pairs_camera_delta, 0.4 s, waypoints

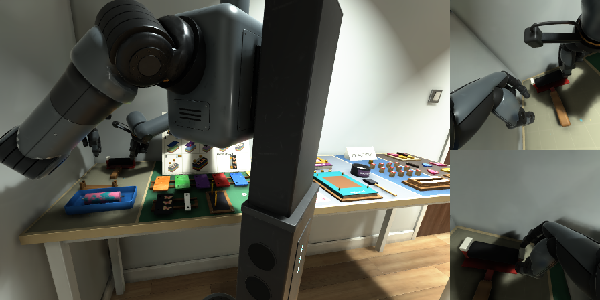R -439 31 994, -33 92 23, 4 -23 97, 18, tips 17 22 124, 26 70 125, 6 44 72, -13 40 65. L -530 5 841, 3 95 32, 49 27 -83, 18, tips 17 -22 123, 26 -70 125, 6 -43 75, -13 -40 67. Base. Camera 389, 4 -96 -29

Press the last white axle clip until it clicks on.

R: position x=+0 y=-7 z=-2 thumb thumb_x=+0 thumb_y=+0 thumb_z=+0 index index_x=+0 index_y=+0 index_z=+0 middle middle_x=+0 middle_y=+0 middle_z=+2 ring ring_x=+0 ring_y=+0 ring_z=+0 | L: rotation rx=-0.1 ry=+0.0 rz=-0.1 grip=+1 thumb thumb_x=+0 thumb_y=+0 thumb_z=+0 index index_x=+0 index_y=-1 index_z=+0 middle middle_x=+0 middle_y=+0 middle_z=+0 ring ring_x=+0 ring_y=+0 ring_z=+0 | base forward=+0 left=+0 turn_left=+0.0
